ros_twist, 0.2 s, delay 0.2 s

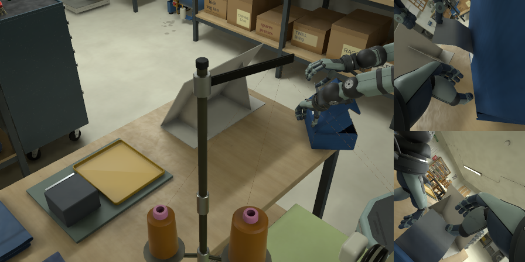R 607 5 1020, 64 17 -75, 73 17 66, 38, tips 12 13 104, 18 63 105, 3 63 105, -11 63 102. L 618 96 906, 2 0 -100, -54 84 -1, 39, tips 12 -14 104, 18 -66 105, 3 -66 105, -10 -66 102. Base. Camera 864 1352 1808, 10 -78 -61, -99 -12 -1

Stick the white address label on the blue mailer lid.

right_twist: {linear: {x: -0.002, y: 0.000, z: 0.001}, angular: {x: 0.00, y: 0.00, z: 0.00}}
right_gripper: {position: 0.036}
right_thumb: {thumb_x: 0.000, thumb_y: 0.000, thumb_z: 0.000}
right_index: {index_x: 0.000, index_y: 0.000, index_z: 0.000}
right_middle: {middle_x: 0.000, middle_y: 0.000, middle_z: 0.000}
right_ring: {ring_x: 0.000, ring_y: 0.000, ring_z: 0.000}
left_twist: {linear: {x: -0.063, y: -0.011, z: -0.030}, angular: {x: 0.00, y: 0.01, z: 0.00}}
left_gripper: {position: 0.042}
left_thumb: {thumb_x: 0.000, thumb_y: 0.000, thumb_z: 0.000}
left_index: {index_x: 0.000, index_y: 0.000, index_z: 0.000}
left_middle: {middle_x: 0.000, middle_y: 0.000, middle_z: 0.000}
left_ring: {ring_x: 0.000, ring_y: 0.000, ring_z: 0.000}
cmd_vel: {linear: {x: 0.000, y: 0.000}, angular: {z: 0.00}}
